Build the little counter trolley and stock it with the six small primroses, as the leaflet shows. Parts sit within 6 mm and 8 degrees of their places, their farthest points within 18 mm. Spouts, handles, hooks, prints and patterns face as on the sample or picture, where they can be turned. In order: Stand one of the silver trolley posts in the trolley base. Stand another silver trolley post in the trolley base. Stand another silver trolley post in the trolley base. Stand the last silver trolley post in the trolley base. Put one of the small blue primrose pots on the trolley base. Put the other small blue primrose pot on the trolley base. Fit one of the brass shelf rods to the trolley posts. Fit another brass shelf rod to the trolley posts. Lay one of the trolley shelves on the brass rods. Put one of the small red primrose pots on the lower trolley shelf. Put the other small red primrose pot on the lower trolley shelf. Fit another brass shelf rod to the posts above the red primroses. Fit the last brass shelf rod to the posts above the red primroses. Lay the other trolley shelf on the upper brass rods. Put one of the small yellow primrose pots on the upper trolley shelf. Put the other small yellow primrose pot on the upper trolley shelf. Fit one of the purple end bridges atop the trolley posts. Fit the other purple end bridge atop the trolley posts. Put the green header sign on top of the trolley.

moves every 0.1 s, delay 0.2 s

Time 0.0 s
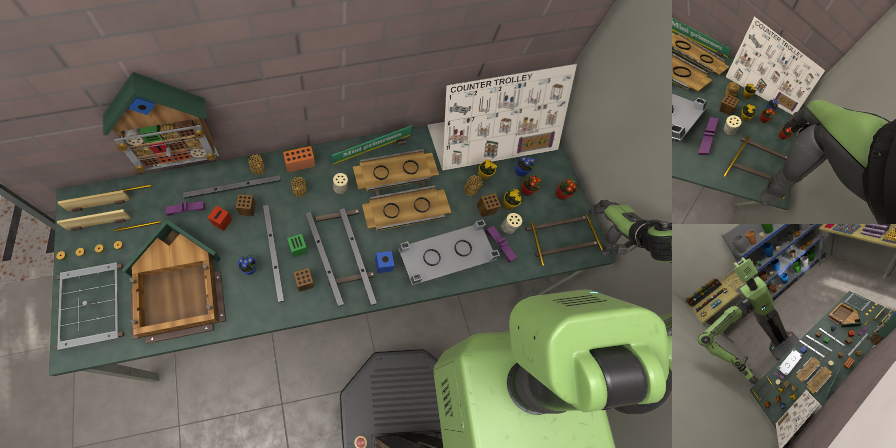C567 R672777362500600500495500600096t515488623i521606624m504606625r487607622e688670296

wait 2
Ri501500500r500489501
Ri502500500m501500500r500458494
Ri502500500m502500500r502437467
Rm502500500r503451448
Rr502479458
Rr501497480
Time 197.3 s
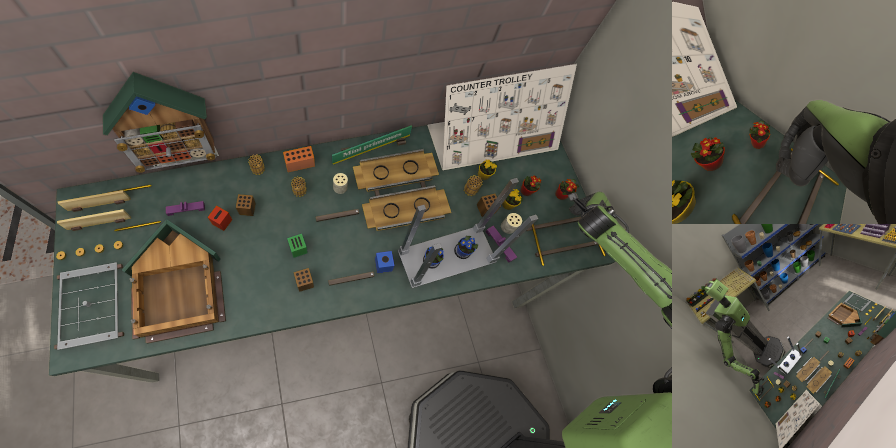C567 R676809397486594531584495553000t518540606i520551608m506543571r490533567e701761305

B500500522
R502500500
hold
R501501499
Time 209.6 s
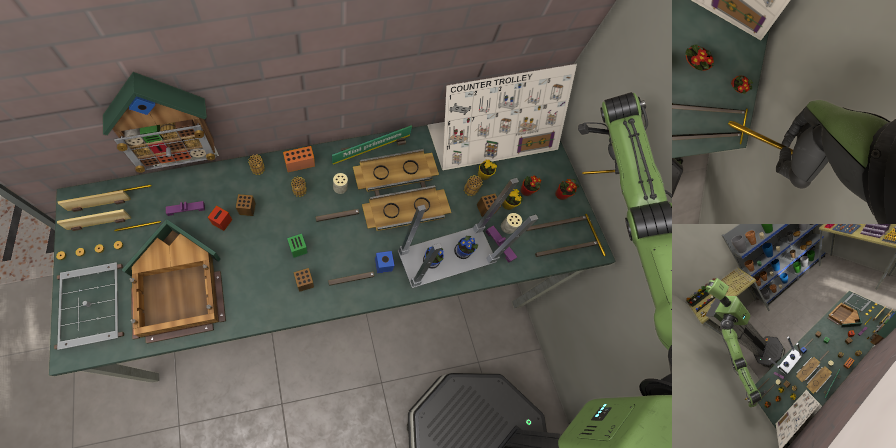C567 R688769401525566429553553567000t517538605i519553607m506544566r490536562e668727347

R497499500 B513500537
B516501543
B518501550
R498500500 B520501555
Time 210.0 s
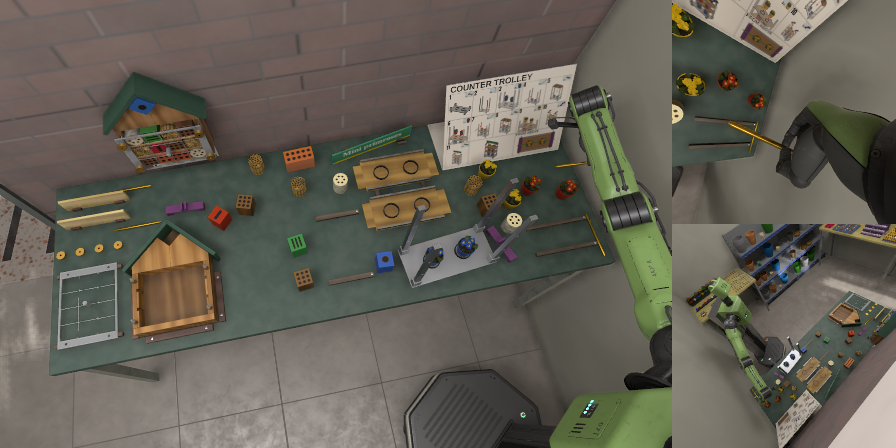C567 R666769409532566431546553572000t517538605i519553607m506544566r490536562e651727354

B521501560
R499500499500499500500 B523501565
R499499499 B525502570
B527502574
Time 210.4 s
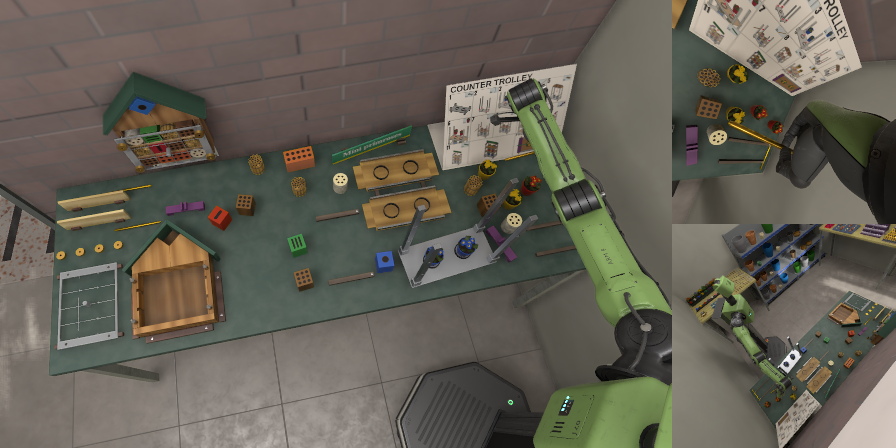C567 R628769417543566438533553578000t517538605i519553607m506544566r490536562e621727360

B527502576
B528502578
B530502582
B530502583
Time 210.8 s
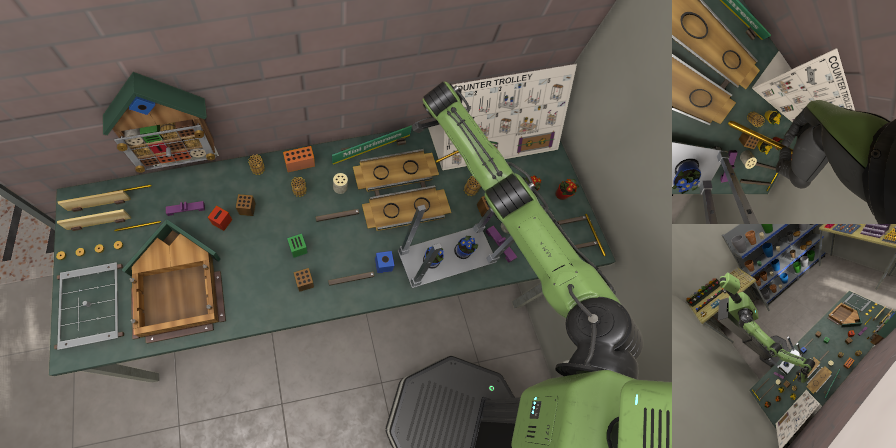C567 R577769418556565449514553584000t517538605i519553607m506544566r490536562e582727361

B531503585
B531503586
B531503585
B530503583
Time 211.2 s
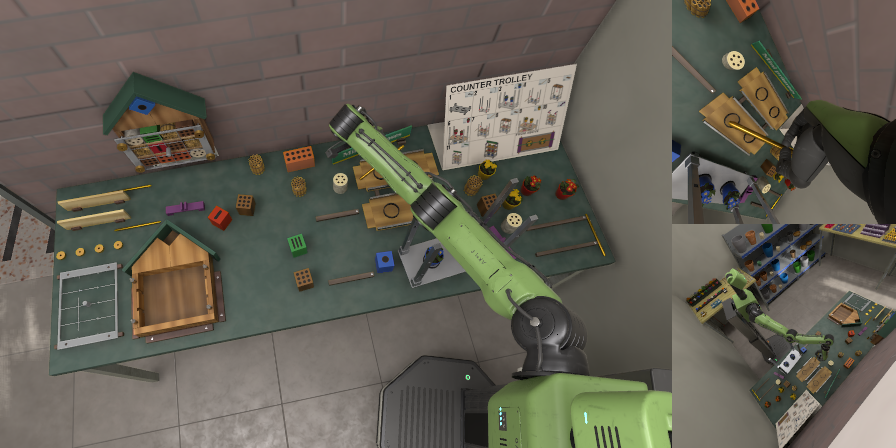C567 R520769405567565465493553585000t517538605i519553607m506544566r490536562e539727351

R501499499 B530503582
B529503581
B528503579
B528503575
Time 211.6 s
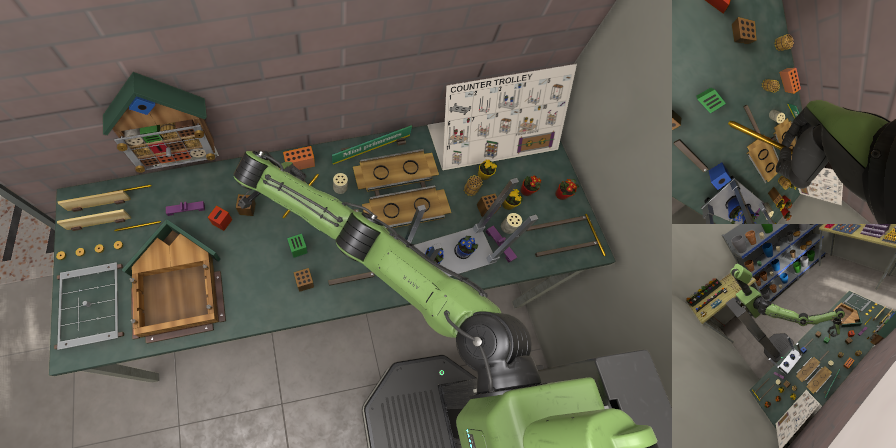C567 R468769378574565483472553580000t517538605i519553607m506544566r490536562e500727330

B527502572
B525502568
B523502565
B522502561
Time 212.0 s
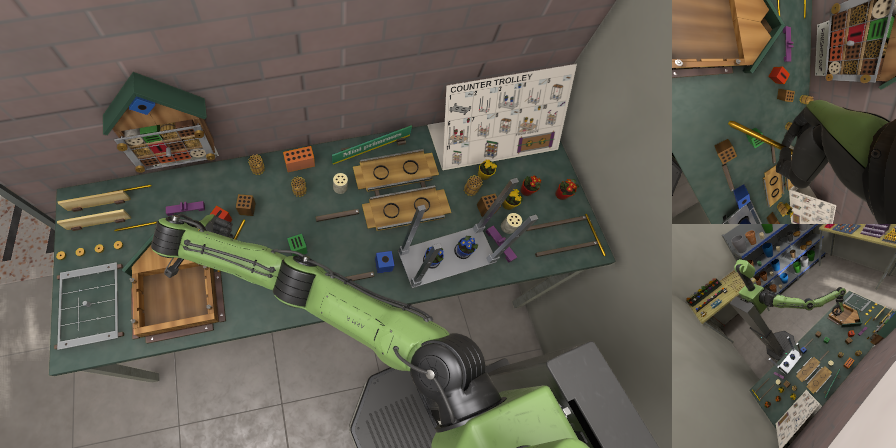C567 R429769343576565500454553572000t517538605i519553607m506544566r490536562e472727305

B520502556
B518502550
R501499501 B515502543
B513501537
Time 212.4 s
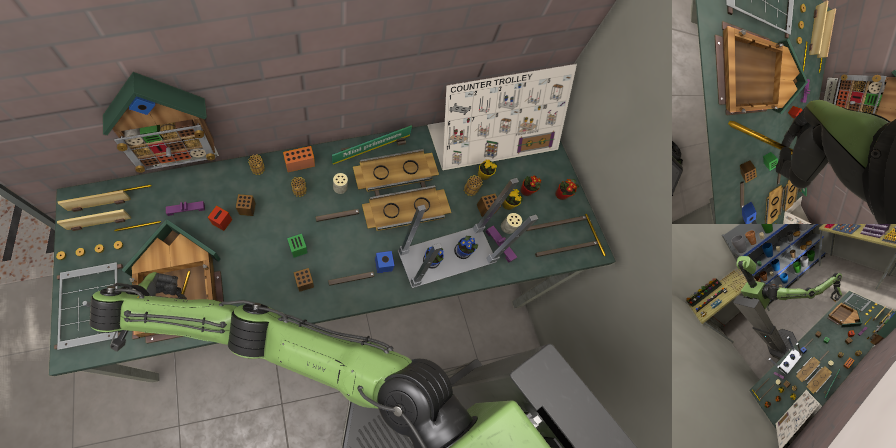C567 R404769310574565514442553562000t517538605i519553607m506544566r490536562e454727282

B511501532
B509501527
B507501520
R500500501 B504501512
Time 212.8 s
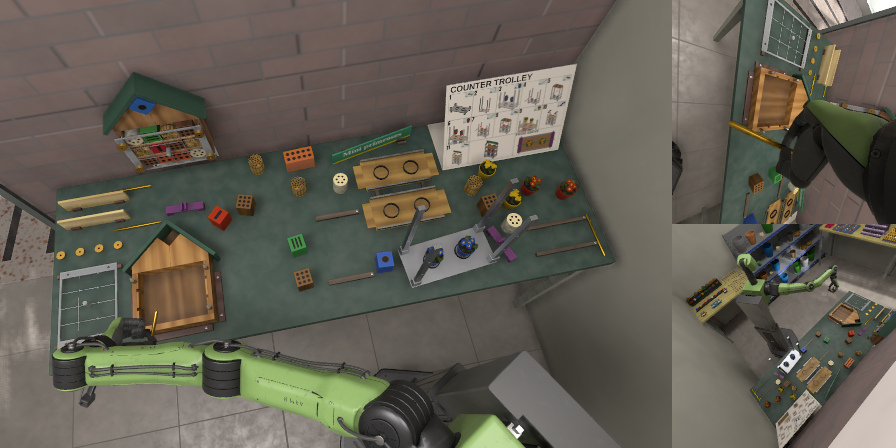C567 R393769289573565521436553556000t517538605i519553607m506544566r490536562e445727267

R501500502500501500500
B501501498
B504501489
B508501478
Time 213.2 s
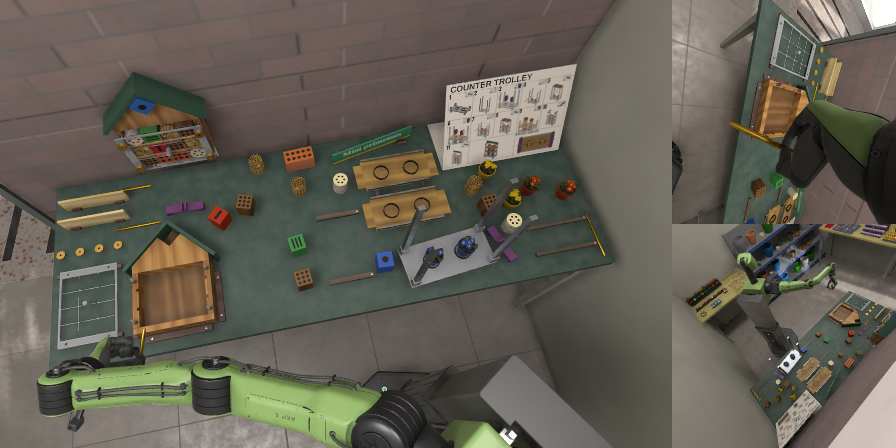C567 R390769284572565523435553555000t517538605i519553607m506544566r490536562e444727265

R499500499 B512501466
R499500501 B515500455
B518500444
B520500436
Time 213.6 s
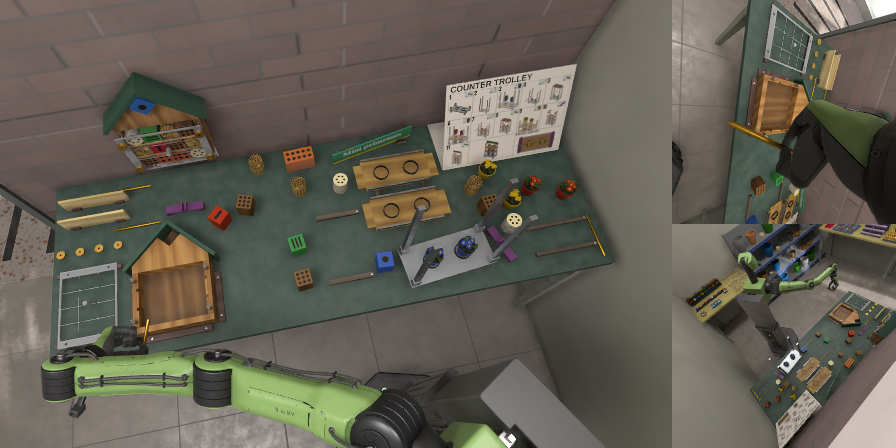C567 R391769292573565518439553559000t517538605i519553607m506544566r490536562e444727271

B523499429
R500499500 B525499421
B527498415
R500500501 B528498410
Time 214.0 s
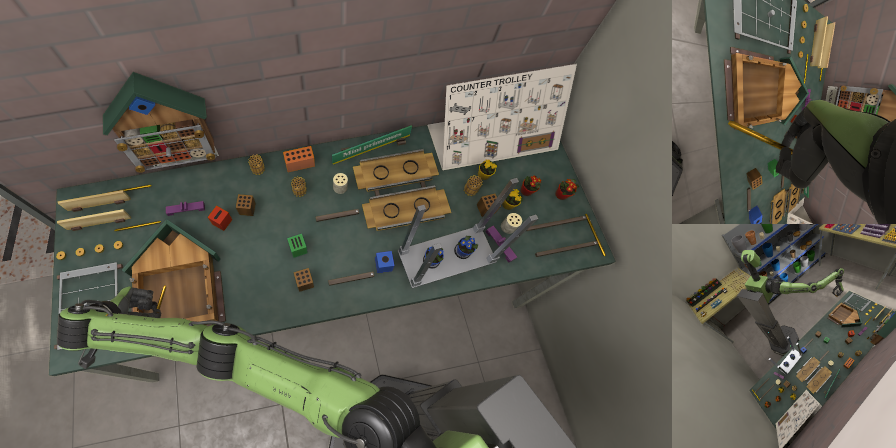C567 R398769315575565506449553568000t517538605i519553607m506544566r490536562e446727286

B529497408
B529497407
B529497408
B529497410
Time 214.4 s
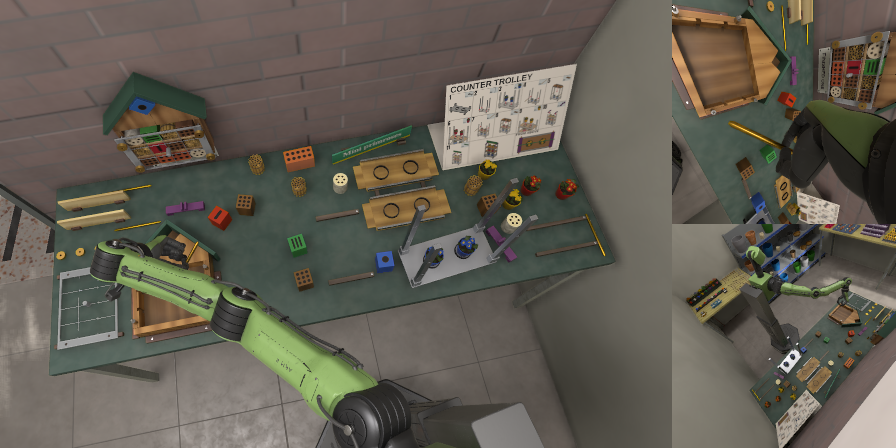C567 R414769345575565487467553578000t517538605i519553607m506544566r490536562e454727305

B529497413
B528497417
B526497422
B524497429
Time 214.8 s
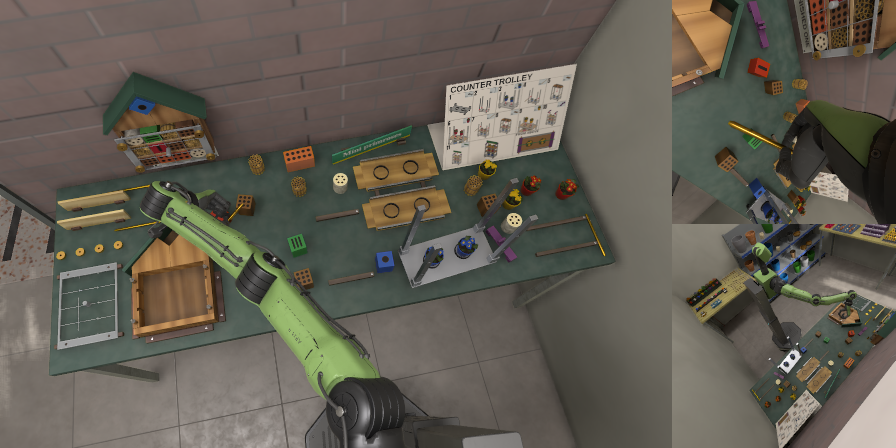C567 R438769371569565469487553584000t517538605i519553607m506544566r490536562e467727322

B521497438
R500499499 B519498446
B516498456
R499500499 B513498465
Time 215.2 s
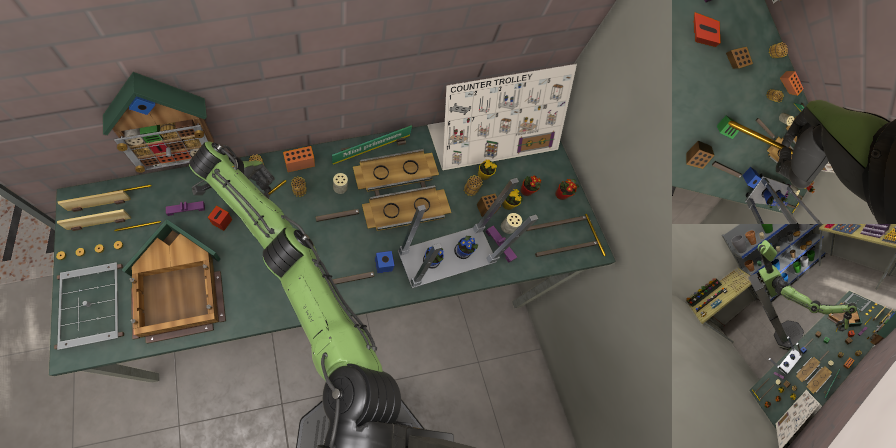C567 R459769385563565457503553585000t517538605i519553607m506544566r490536562e477727331

R499500499 B510498474
R499499499 B506498484
R499499498
R499499498
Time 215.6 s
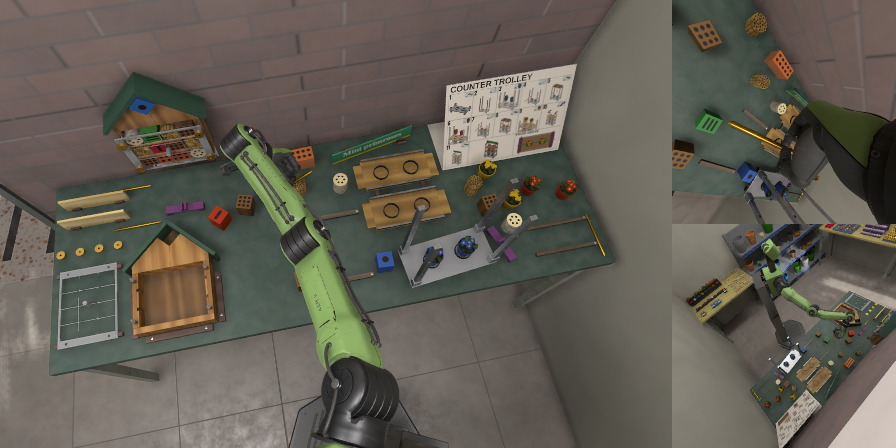C567 R474769393557565450513553584000t517538605i519553607m506544566r490536562e486727336

hold
hold
hold
R502502500500499499500 B500500500
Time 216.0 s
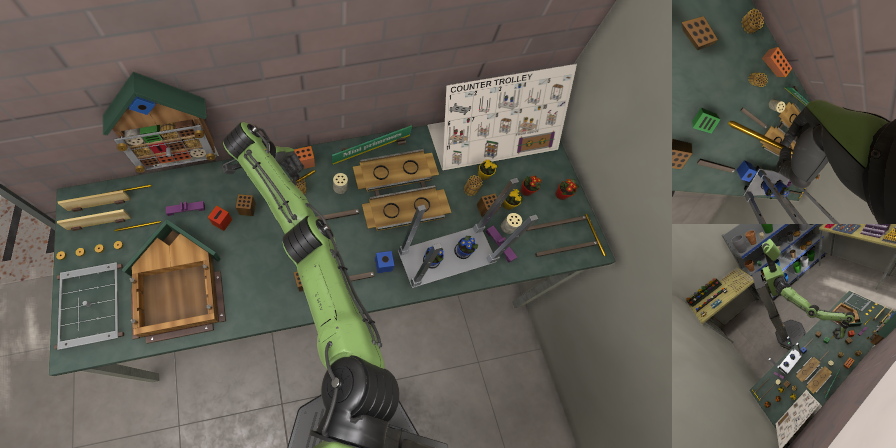C567 R474769392557565450513553584000t517538605i519553607m506544566r490536562e486727336

R506505500499497498500
R513511502498494495500
R521516503497491493500
R527521504495489491500
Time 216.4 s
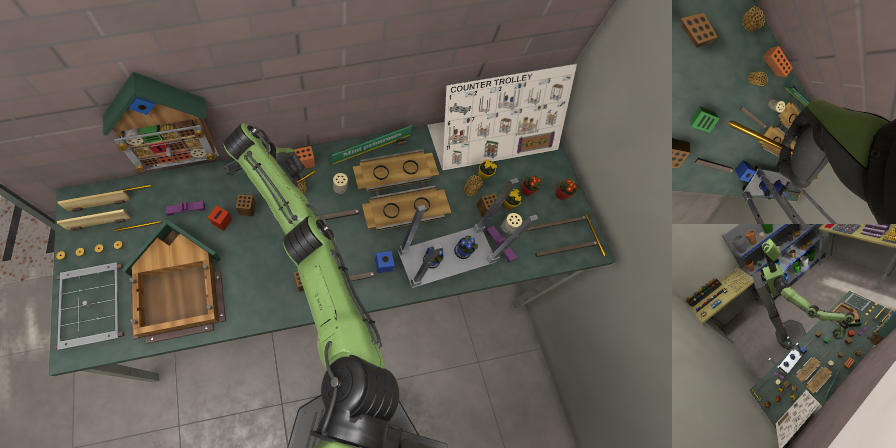C567 R475770392559564451512553584000t517538605i519553607m506544566r490536562e486728336

R530523504494487490500
R531523503493486489500
R531521503493486489500
R530519502493487490500
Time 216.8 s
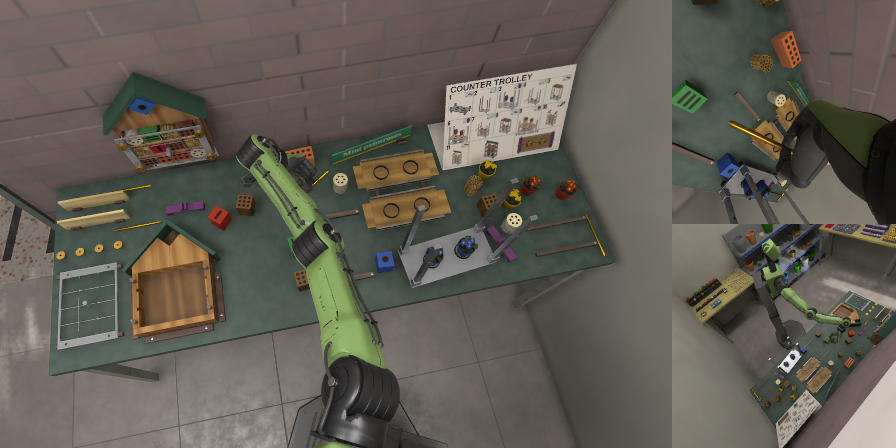C567 R489779394576551458505559581000t517538605i519553607m506544566r490536562e493734335

R530518502492487490500
R529518502492487490500
R529517501492487490500
R528516500491487490500
